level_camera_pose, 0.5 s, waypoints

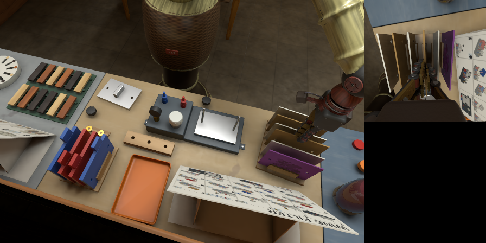R 392 626 309, 1 100 0, -38 0 -93, 3. Base. Camera 785, 1 87 50, 100 -2 0
R598656327501600500462500407003 B500500500

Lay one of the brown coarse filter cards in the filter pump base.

R586621336536588469467481407000
